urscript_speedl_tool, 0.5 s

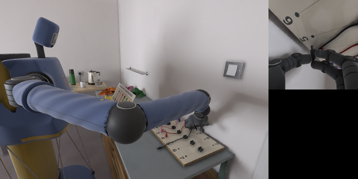R 419 506 769, 23 77 59, -97 15 18, 1, tips 0 -15 158, 15 13 160, -15 5 159. Base. Camera 566, 0 29 96, 100 1 0

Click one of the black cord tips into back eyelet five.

speedl(in_tool([0.006, -0.007, 0.002, 0.01, -0.08, 0.09]), a=5)
rq_move(255)
set_thumb([0.000, 0.000, 0.000])
set_index([0.000, 0.000, 0.000])
set_middle([0.000, 0.000, 0.000])
set_base([0.000, 0.000, 0.000])
